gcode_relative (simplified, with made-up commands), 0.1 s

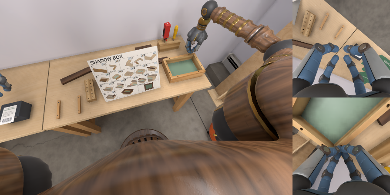R 683 -541 107, 0 0 -100, 100 0 0, 2, tips 0 -10 179, 10 0 179, 0 12 179, -12 0 179. L 474 519 339, 0 0 -100, -99 15 0, 28, tips 0 23 179, 23 0 178, 0 -24 179, -24 0 179. Base. Camera 94 -16 743, 41 -11 -91, -26 -97 0

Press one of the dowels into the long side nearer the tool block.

T1 G91 G1 X0.3 Y0.2 Z-1.9 A0.0 B0.0 C0.0 S0.0
T2 G91 G1 X0.0 Y0.0 Z0.0 A0.0 B0.0 C0.0 S27.5
